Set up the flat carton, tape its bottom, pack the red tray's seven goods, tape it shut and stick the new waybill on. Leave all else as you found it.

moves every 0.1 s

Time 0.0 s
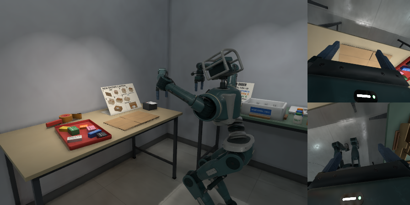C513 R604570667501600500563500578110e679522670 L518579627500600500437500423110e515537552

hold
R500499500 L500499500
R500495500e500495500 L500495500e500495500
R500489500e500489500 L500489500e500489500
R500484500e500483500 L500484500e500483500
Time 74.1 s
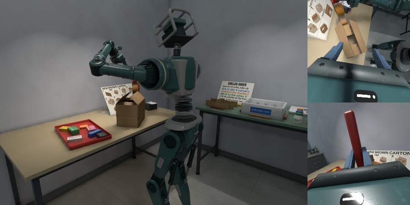C513 R451543681404475510511497599022e571575645 L444519610540581543573500432090e418509519

R493500494e493504495
Re498501499
Re500500500
Re500500500
Re500500500
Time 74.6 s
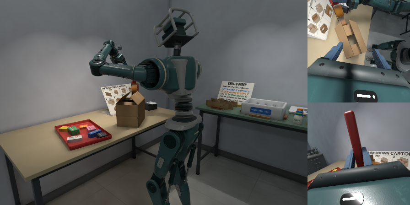C513 R450543681404474510511496599022e569576644 L444519610540581543573500432090e418509519

R500499500500500501500e500500500
L501505500500500500520
R501499499501501501500 L502514501500501500500
R501499498 L503529503500502500500
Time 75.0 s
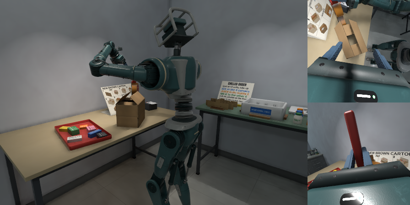C513 R450543681404473510512497599022e569576644 L444522610540581543573500432099e418510519

R502499497500501500500 L504544505500503500500
R503498496500501500500 L505554506500503500500
R504499496501502500500 L506557506500504500500
R504499496 L507558506500504500500
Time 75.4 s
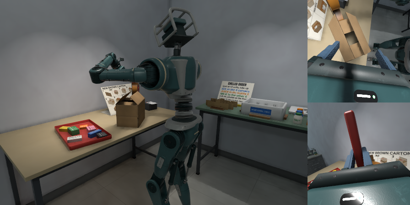C513 R452543679405473512514496599022e571576644 L446543613542581541570499428110e418522518

R503499496500501501500 L506559506500504500500e502525500
R503499497500501501500 L505556505500503501500
R504499497501502500500 L503550504501502501500
R504498496 L502543502
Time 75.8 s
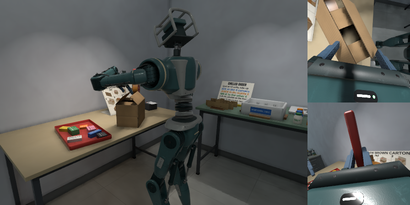C513 R453543678405472514516496599022e573577643 L448566615544581539566500425110e419532519

R503499495500501500500 L501540500500500500500
R502499493 L500535499500500500480
R500499491 L500533499
R498499490 L499527499
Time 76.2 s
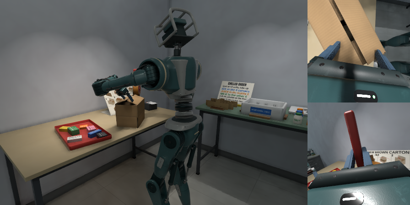C513 R454543675405473515517496598022e575576643 L449580615544580540566501425101e420539518

R498499492 L499520498
R499499494499500501500 L500512499
L500510499
hold
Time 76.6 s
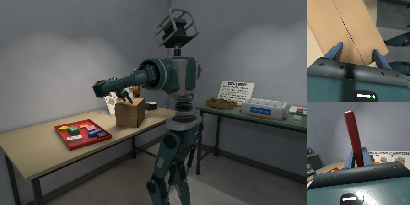C513 R454543673405472516518494598022e576577643 L449583615545580540566500425091e421541518

hold
hold
L500509499
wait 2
R498499498
R498499497
R498499496
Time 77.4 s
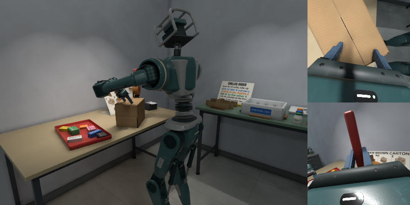C513 R454543673405472516518493598022e576576643 L449584615545580540566500425091e421541518

hold
R498500497
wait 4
R498498498
R498495498
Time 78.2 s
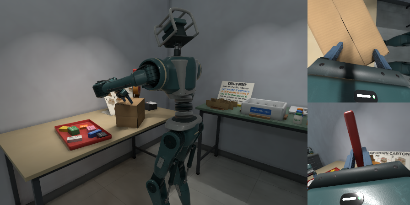C513 R454543673405472515518493598022e576576644 L449584615545580540566500425091e421541518

R498489498
R498486498
R499483498
R499481498
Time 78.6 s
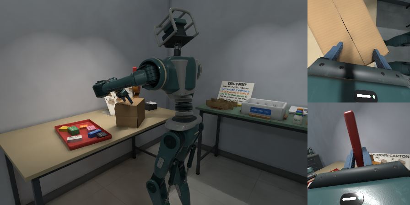C513 R454538672405472515518493598022e577570649 L449584615545580540566500425091e421541518

R499481498
R498482497
R497486493
R497491491501500500500e501488508
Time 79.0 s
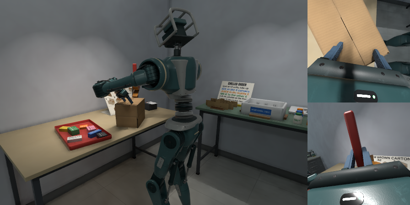C513 R453531671405472516517497598022e578561656 L449584615545580540566500425091e421541518

R497498486503500499500e500496502
R496503481504500499500e499500500
R495506474505500500500
R494505471506500500500
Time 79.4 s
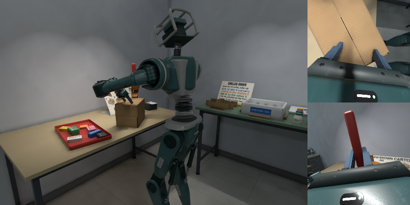C513 R452531663405472514518491598022e578561657 L449584615545580540566500425090e421541518

R494505473505500499500
R495505481503500498500
R497505491
hold
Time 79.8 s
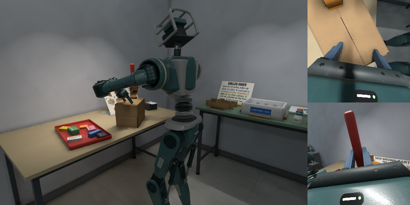C513 R451531654405471513518486597022e576559658 L449584615545580540566500425090e421541518

R499505501
hold
L499508499499500501460
L498503499499500501460
L494497498501499499460
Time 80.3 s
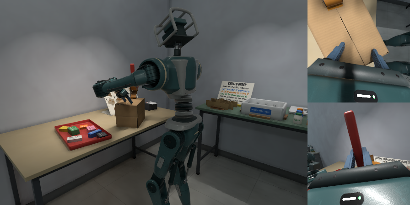C513 R451531654405471513518486597022e576560658 L449583615545580539566499425076e421541518

L484492497507497494460
R499505499501500499500 L473488495514495488460
R497506490503500498500 L465492492518493484460
R495507478505500498500 L461497492519492482460
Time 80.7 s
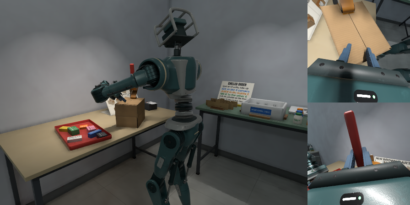C513 R450531651405472513518483597022e575559658 L437580613555561558572501431040e421546508

R491509460509500497500 L468506494515494486460
R488511444512501496500 L479513496510496491465
R487514436514500496500e468508495 L491514498505498495500
R487517434515500495500e465513491 L496512500
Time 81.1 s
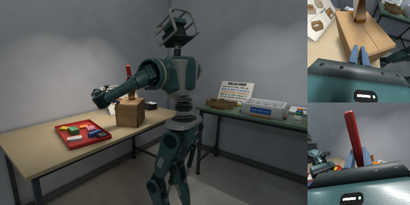C513 R446532628404472508519461590022e565559659 L429582611559544568576501435004e425554504

R487519433514499495500 L500512500
R486522434514499495500
R485524435514499495500
R486526436514499495500
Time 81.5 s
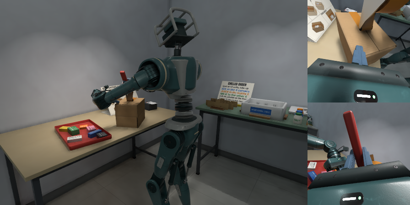C513 R440538600403477501516437576022e548563654 L429583612559543569576501435000e425555504

R487527436514499495500
R487527437514500496500
R487527441514500496500
R488528445513499496500
